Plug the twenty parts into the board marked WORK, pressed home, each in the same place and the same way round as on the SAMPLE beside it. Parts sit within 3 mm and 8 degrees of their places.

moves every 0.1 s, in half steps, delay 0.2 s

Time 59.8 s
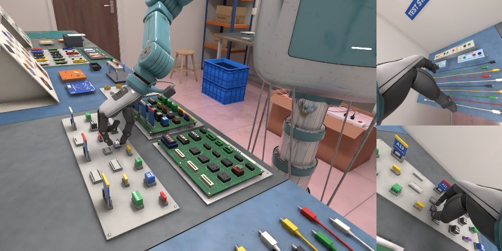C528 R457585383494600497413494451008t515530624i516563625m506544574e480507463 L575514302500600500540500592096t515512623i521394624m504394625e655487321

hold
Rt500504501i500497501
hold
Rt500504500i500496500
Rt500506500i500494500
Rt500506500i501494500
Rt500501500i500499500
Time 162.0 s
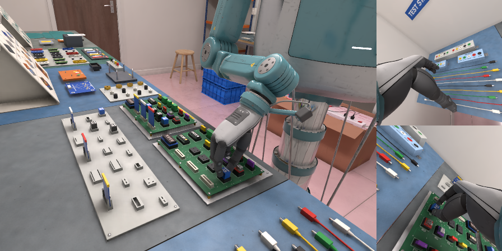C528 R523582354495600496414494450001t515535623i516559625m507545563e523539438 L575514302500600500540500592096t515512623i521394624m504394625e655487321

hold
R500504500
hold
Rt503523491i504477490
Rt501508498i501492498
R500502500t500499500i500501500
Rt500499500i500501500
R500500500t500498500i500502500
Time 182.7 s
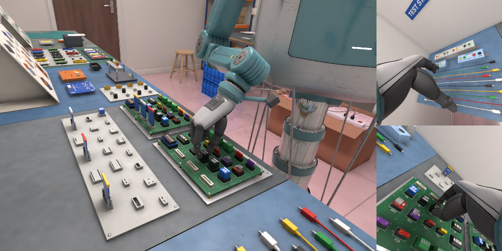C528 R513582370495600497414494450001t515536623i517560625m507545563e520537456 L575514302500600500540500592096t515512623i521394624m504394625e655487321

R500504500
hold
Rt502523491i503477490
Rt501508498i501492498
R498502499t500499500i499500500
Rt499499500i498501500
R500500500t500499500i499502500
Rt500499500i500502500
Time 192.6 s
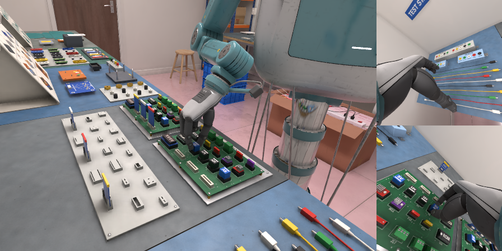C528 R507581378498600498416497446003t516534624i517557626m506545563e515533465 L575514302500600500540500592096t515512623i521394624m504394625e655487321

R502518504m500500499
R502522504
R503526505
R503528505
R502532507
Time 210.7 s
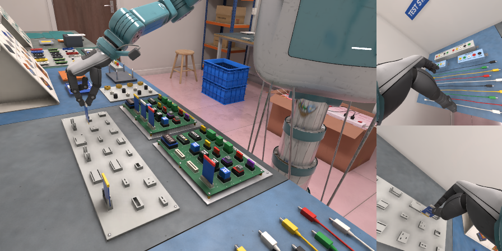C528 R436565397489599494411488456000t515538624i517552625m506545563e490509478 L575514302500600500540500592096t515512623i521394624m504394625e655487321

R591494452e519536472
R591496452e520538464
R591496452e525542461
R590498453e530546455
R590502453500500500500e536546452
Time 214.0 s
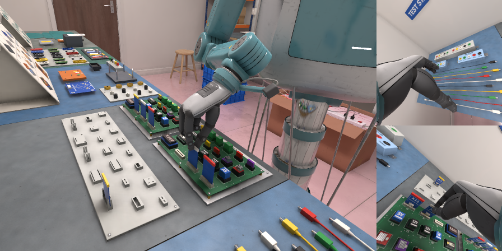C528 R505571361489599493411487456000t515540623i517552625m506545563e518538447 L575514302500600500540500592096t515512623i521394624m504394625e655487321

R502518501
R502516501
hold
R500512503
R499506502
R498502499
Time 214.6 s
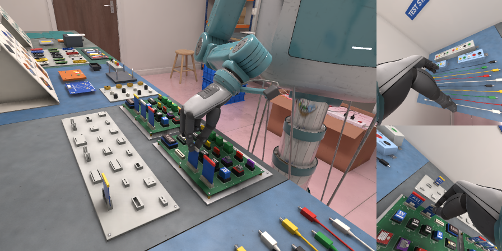C528 R506572361489599493411487456000t515541623i517553625m506546563e519538448 L575514302500600500540500592096t515512623i521394624m504394625e655487321

R498500499
R498500499
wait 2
R498500499t502513495i502486494
R498496499t500501500i500499500
R498484499t500499500i500501500
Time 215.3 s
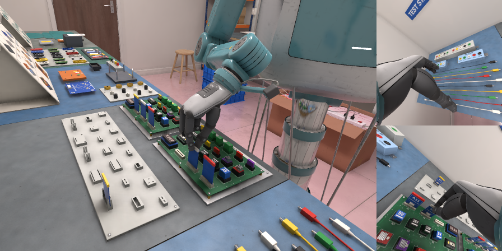C528 R506572361489599493411487456000t515540623i517552625m506546563e519538447 L575513302500600500540500592096t515512623i521394624m504394625e655487321

R497472497t500499500i500502500
R485466490t500499499i500502499
R469470481t500495500i499507500m500500502
R449476467i499508500m500498506
R434484457503500500500t500495501m500499504e464488459
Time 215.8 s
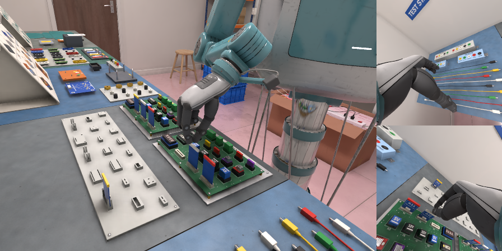C528 R503566360489599493411487456000t515538623i517554625m506546563e518538445 L575513302500600500540500592096t515512623i521394624m504394625e655487321

R427492450m500499507e460484455
R422498449m500501504
R419504450
R421510448m500500502
R425514449m500500502
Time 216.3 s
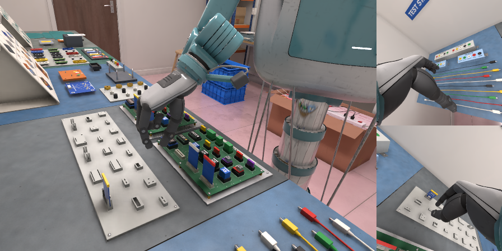C528 R485563348489599495411488456006t515532624i516562625m506544571e509535434 L575514302500600500540500592096t515512623i521394624m504394625e655487321

R430518453
R442522463m500500502
R460524473
R480526486m500499501
R495526496
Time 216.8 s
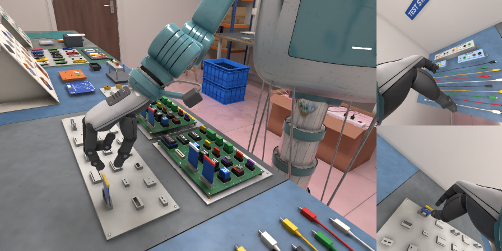C528 R467568336490599495411488456006t515532624i516562625m506544573e504530423 L575514302500600500540500592096t515512623i521394624m504394625e655487321

R500524500
R500522500
R502514501
hold
hold
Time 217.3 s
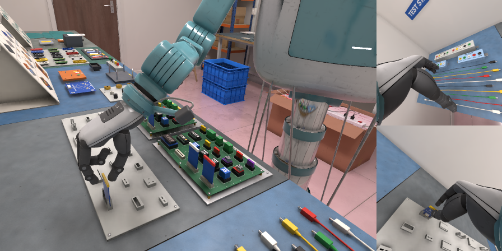C528 R465574335489599495411488456006t515532624i516562625m506544574e504530421 L575514302500600500540500592096t515512623i521394624m504394625e655487321

hold
Rt500505500i500497500
hold
Ri500497500
Rt500505500i500496500
Rt500504500
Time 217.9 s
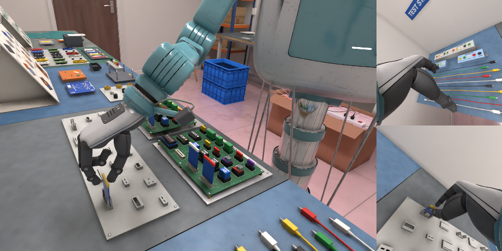C528 R465574335489599495411488456001t515536624i516559625m506544574e504530421 L575514302500600500540500592096t515512623i521394624m504394625e655487321

Rt500504500i500496500
Ri500496500
Rt500499500i500496500
Rt501504499i501497499
Rt501509497i501494497m500500498
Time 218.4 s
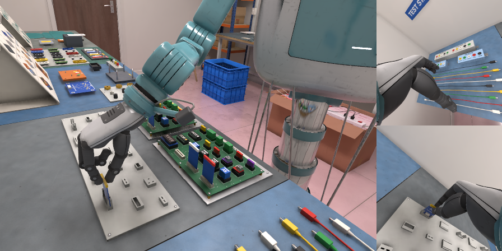C528 R465574335489599495411488456000t515539625i516556626m506544574e504530421 L575514302500600500540500592096t515512623i521394624m504394625e655487321

Rt502515495i502491496m500500497
Rt501513495m500500497
R498498499t501512496i501490496m500500497
R498492499i501490496m500500497
R498484499m500500497
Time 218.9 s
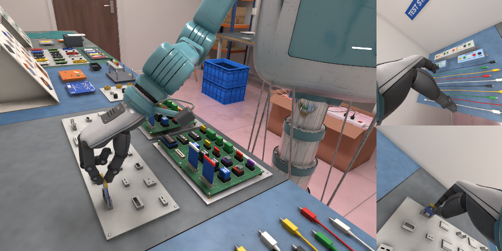C528 R465574335489599495411488456000t515541624i517555625m506544571e504530421 L575514302500600500540500592096t515512623i521394624m504394625e655487321

R500474500m500500497
R500470500
R499470502m500500497e486494501
R499478502
R500490500
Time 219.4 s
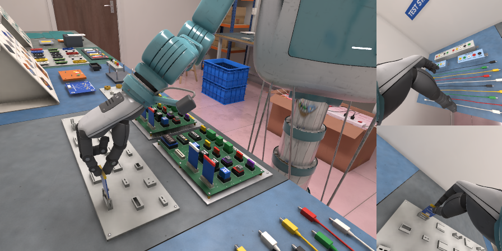C528 R465569335489599494411488456000t515541624i516555625m506544567e504529421 L575514302500600500540500592096t515512623i521394624m504394625e655487321

Rt502511496m500501497
hold
hold
R512500513
R527498531
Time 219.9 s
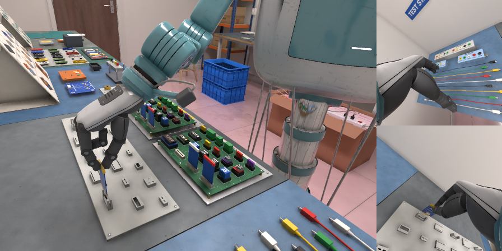C528 R465566335489599495411488456000t515541624i516555625m507545563e502529421 L575514302500600500540500592096t515512623i521394624m504394625e655487321

R542498549
R555500562
R562502572
R564502576
R564502576501500498500e520508572
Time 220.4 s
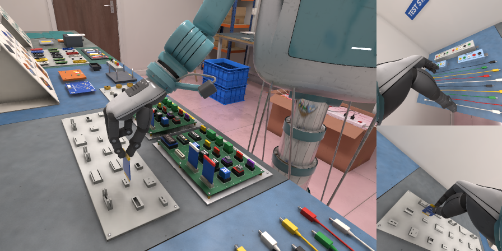C528 R475566346489599494411488456000t515541624i516555625m507545563e505532431 L575514302500600500540500592096t515512623i521394624m504394625e655487321

R564504576e518504571
R562508572e522502569
R559510566501502498500e525502563
R548510554
R534512540501500498500
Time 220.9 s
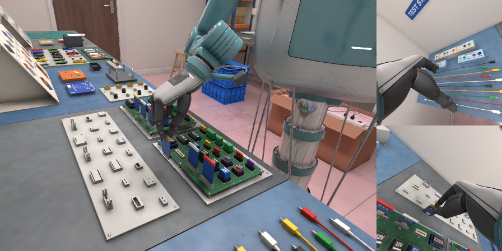C528 R492567366490599494411488456000t515541624i516555625m507545563e511535451 L575514302500600500540500592096t515512623i521394624m504394625e655487321

R517508520
hold
R500500500
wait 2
R500504500
R500506500500498500500
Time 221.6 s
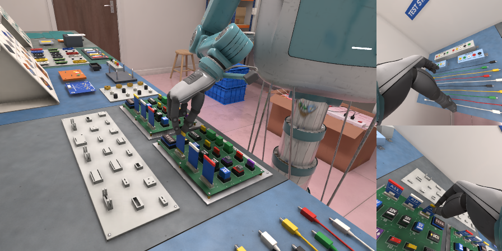C528 R499569373490599495411489456000t515541624i516555625m507545563e514534459 L575514302500600500540500592096t515512623i521394624m504394625e655487321

R500506500
R500506500
hold
R500502500
hold
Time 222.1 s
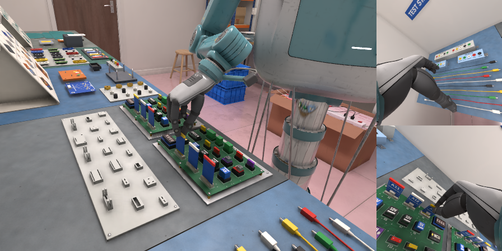C528 R499570373490599495411489455000t515541624i516555625m507545563e514534460 L575514302500600500540500592096t515512623i521394624m504394625e655487321

hold
Rt502514495i502487495
R500502500t503522490i504479490m500500501
R500504500t504527487i505475487
R500508500m499500500
R502510501i505474487m500500499
R503512503
R503516503500500500500
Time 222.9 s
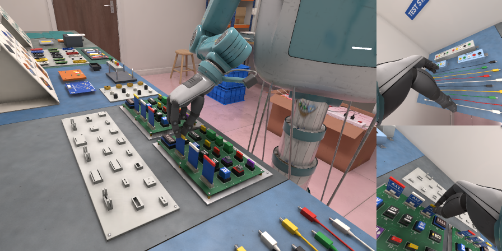C528 R498571373490599494411489455000t515542624i517554625m506545564e514534460 L575514302500600500540500592096t515512623i521394624m504394625e655487321

R502520504
hold
hold
R499512502
R499506502
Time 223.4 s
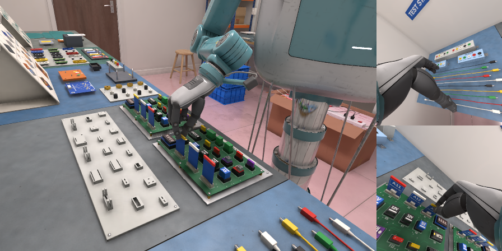C528 R499572374490599493411488455000t514543623i516555625m507545563e515534461 L576514302500600500540500592096t515512623i521394624m504394625e655487321

R498502499
R498500499
hold
R497500500
hold
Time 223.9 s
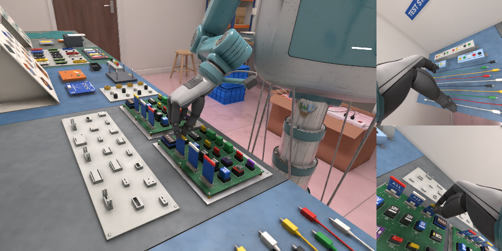C528 R499572373490599494411489455000t514543623i516555625m507545563e515534460 L575514302500600500540500592096t515512623i521394624m504394625e655487321

hold
Re488496498
R498500499e458486493
Rt505525488i505474486e431474486
Re420466479
Re421460475
Re428458470
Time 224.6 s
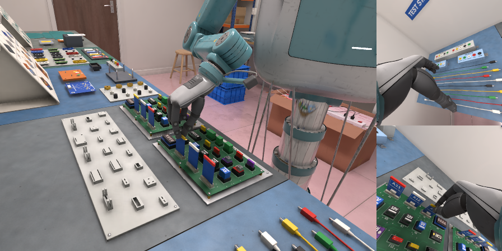C528 R499572373490599494411489455000t514542624i516555625m507545563e507532459 L575514302500600500540500592096t515512623i521394624m504394625e655487321

Re434458467
Re439458464
Re447458463
Re453458463
Re457458461
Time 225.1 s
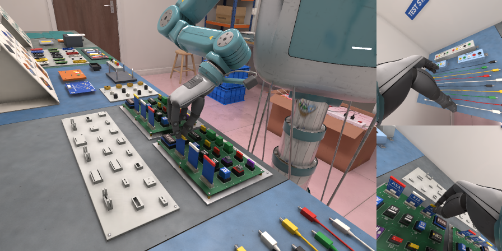C528 R499572373490599494411488455000t515542624i517554625m507545563e489521451 L575514302500600500540500592096t515512623i521394624m504394625e655487321

Re463460460
Re468460460
Re471462460
Re474462459
Re478462458
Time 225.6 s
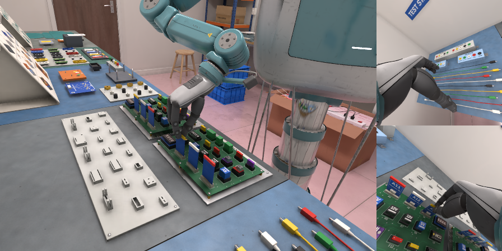C528 R499572373490599494411489455000t515542624i517554625m507545563e478510441 L575513302500600500540500592096t515512623i521394624m504394625e655487321

Rt506525488e481460458
Re485460456
Re486460454
Re491462453
Rt504518492i503481491e494464455
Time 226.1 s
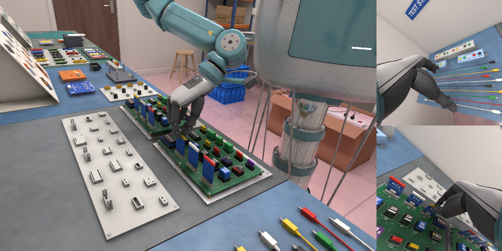C528 R499572374490599494411489455000t515542624i517554625m507545563e473500430 L575513302500600500540500592096t515512623i521394624m504394625e655487321

R498498499t501505498i501494498
R498494499t500499500i500501500
R500480500t500499500i500502500
R500460500t500499500i499502500
R500444500t500499500i499503500e489470504
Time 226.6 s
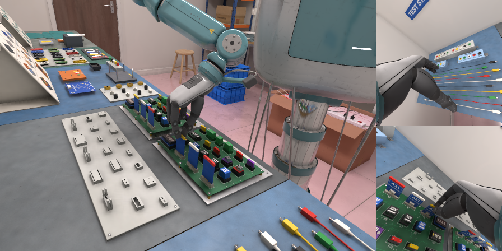C528 R498571373491599494411489455000t515540624i517555625m507545563e471494423 L575514302500600500540500592096t515512623i521394624m504394625e655487321

R500434500t500491500i499509500m500499505e489464501
R501428498t500485500i499514500m500499504e487458500
R501426498t500481500i499518500m500499508e487460502
R505428497503498497500t500480500i499519500m500500505
R510432495505496494500t500480500i499519500m500500506
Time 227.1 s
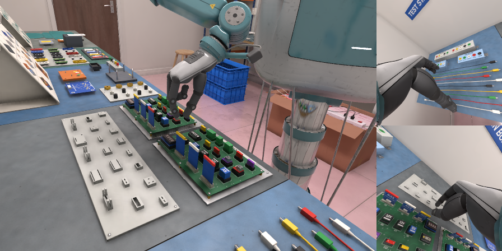C528 R498556373491599494411489455006t515533624i516563625m507544566e468486424 L575514302500600500540500592096t515512623i521394624m504394625e655487321

R513440490509494489500i500512500m500500504
R519452487510492485500
R520468486509490484500
R519482487509490484500
R516498490509494487500
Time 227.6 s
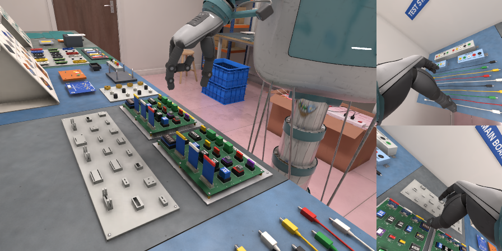C528 R502539372498600499413498451042t515508624i515586625m507544574e466477425 L575514302500600500540500592096t515512623i521394624m504394625e655487321

R511508493506496492500
R505508497
R501504498500498497500
hold
R500500500500500500500
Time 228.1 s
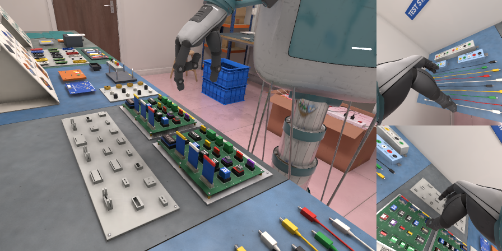C528 R506538370507600505416509446043t515507624i515586625m507544574e466475424 L575514301500600500540500592096t515512623i521394624m504394625e655487321

hold
hold
hold
hold
hold
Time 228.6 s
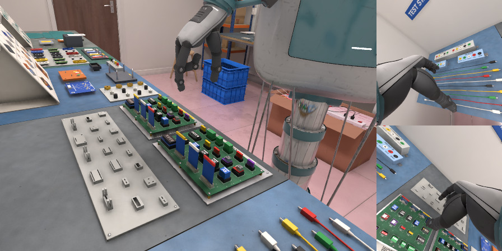C528 R506538370508600505416510446043t515507624i515586625m507544574e466475424 L575514301500600500540500592096t515512623i521394624m504394625e655487321

hold
hold
hold
hold
hold
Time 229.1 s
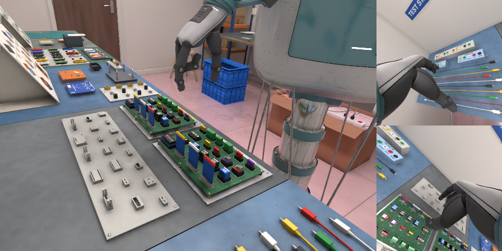C528 R506538370508600505416510446043t515507624i515586625m507544574e466475424 L575514302500600500540500592096t515512623i521394624m504394625e655487321

hold
hold
hold
hold
hold
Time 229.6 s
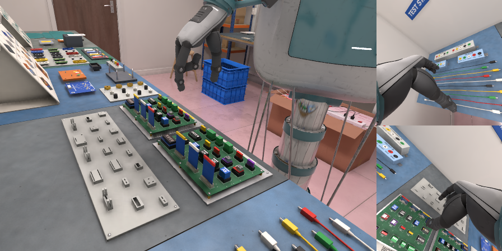C528 R506538370508600505416510446043t515507624i515586625m507544574e466475424 L575514302500600500540500592096t515512623i521394624m504394625e655487321

done
